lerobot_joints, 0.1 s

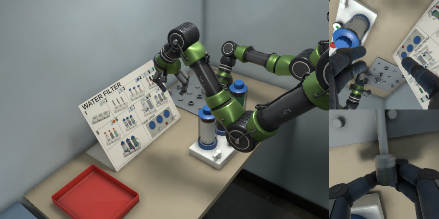R joints 1 34 55 37 -92 92, 653 -175 839, -7 -5 -100, -3 -100 5, 0, tips 0 -2 137, 12 2 140, -12 2 141. L joints 3 30 113 -5 -106 -156, 611 227 1125, 4 -21 -98, 90 43 -6, 49, tips 0 34 146, 12 -33 146, -12 -32 147. Torso joints 656. Base. Camera -61 941 1774, 57 -56 -60, -73 -68 -6
{"right_j1.pos": 1.4, "right_j2.pos": 34.3, "right_j3.pos": 54.8, "right_j4.pos": 37.1, "right_j5.pos": -92.3, "right_j6.pos": 92.1, "right_grip.pos": 0, "right_thumb_x.pos": 0.0, "right_thumb_y.pos": -1.7, "right_thumb_z.pos": 137.3, "right_index_x.pos": 11.5, "right_index_y.pos": 2.0, "right_index_z.pos": 140.4, "right_middle_x.pos": -11.5, "right_middle_y.pos": 1.9, "right_middle_z.pos": 140.6, "left_j1.pos": 2.9, "left_j2.pos": 30.5, "left_j3.pos": 113.5, "left_j4.pos": -4.9, "left_j5.pos": -105.8, "left_j6.pos": -155.8, "left_grip.pos": 39, "left_thumb_x.pos": 0.0, "left_thumb_y.pos": 33.8, "left_thumb_z.pos": 146.0, "left_index_x.pos": 11.5, "left_index_y.pos": -33.0, "left_index_z.pos": 146.5, "left_middle_x.pos": -11.5, "left_middle_y.pos": -32.5, "left_middle_z.pos": 146.6, "t1.pos": 656.5, "forward.pos": 0.0, "left.pos": 0.0, "turn_left.pos": 0.0}

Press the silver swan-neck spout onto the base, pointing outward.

{"right_j1.pos": 1.4, "right_j2.pos": 30.4, "right_j3.pos": 61.8, "right_j4.pos": 37.2, "right_j5.pos": -91.2, "right_j6.pos": 91.3, "right_grip.pos": 0, "right_thumb_x.pos": 0.0, "right_thumb_y.pos": 10.7, "right_thumb_z.pos": 130.6, "right_index_x.pos": 11.5, "right_index_y.pos": -10.5, "right_index_z.pos": 135.6, "right_middle_x.pos": -11.5, "right_middle_y.pos": -9.7, "right_middle_z.pos": 135.8, "left_j1.pos": 2.9, "left_j2.pos": 30.5, "left_j3.pos": 113.4, "left_j4.pos": -5.0, "left_j5.pos": -105.8, "left_j6.pos": -155.8, "left_grip.pos": 39, "left_thumb_x.pos": 0.0, "left_thumb_y.pos": 34.0, "left_thumb_z.pos": 146.0, "left_index_x.pos": 11.5, "left_index_y.pos": -33.2, "left_index_z.pos": 146.9, "left_middle_x.pos": -11.5, "left_middle_y.pos": -32.7, "left_middle_z.pos": 146.6, "t1.pos": 656.5, "forward.pos": -0.2, "left.pos": 0.1, "turn_left.pos": 0.0}
